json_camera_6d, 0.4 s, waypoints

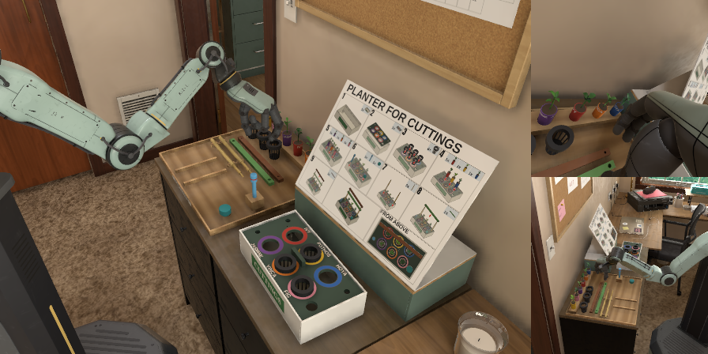R -14 -133 1333, 5 81 58, 94 15 -30, 57, tips 19 18 149, 31 94 150, 8 94 150, -14 49 80. Base. Camera 1604, -2 -80 -60
{"arm": {"position": [-0.014, -0.133, 1.333], "rotation": [0.337, -0.562, 0.755, 0.940, 0.154, -0.305], "gripper": 0.057, "thumb": [0.019, 0.018, 0.149], "index": [0.031, 0.094, 0.150], "middle": [0.008, 0.094, 0.150], "ring": [-0.014, 0.049, 0.080]}, "base": [0.000, 0.000, 0.000]}

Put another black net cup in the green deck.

{"arm": {"position": [-0.040, -0.208, 1.458], "rotation": [0.253, -0.585, 0.771, 0.966, 0.105, -0.237], "gripper": 0.056, "thumb": [0.019, 0.018, 0.149], "index": [0.031, 0.094, 0.150], "middle": [0.008, 0.094, 0.150], "ring": [-0.014, 0.049, 0.079]}, "base": [0.000, 0.000, 0.000]}
